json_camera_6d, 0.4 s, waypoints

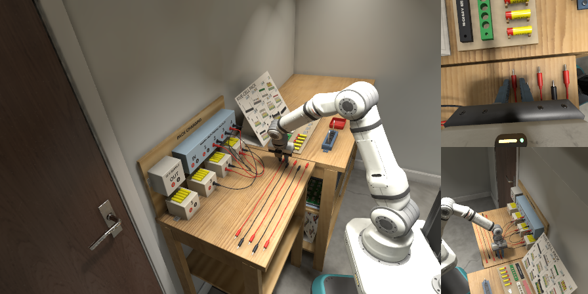R 305 60 1309, 29 60 75, 85 20 -49, 21. Base. Camera 821, -12 -83 -55
{"arm": {"position": [0.305, 0.060, 1.309], "rotation": [0.443, -0.775, 0.451, 0.848, 0.200, -0.490], "gripper": 0.021}, "base": [0.000, 0.000, 0.000]}

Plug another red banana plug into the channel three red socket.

{"arm": {"position": [0.305, 0.061, 1.310], "rotation": [0.436, -0.776, 0.455, 0.853, 0.195, -0.484], "gripper": 0.000}, "base": [0.000, 0.000, 0.000]}
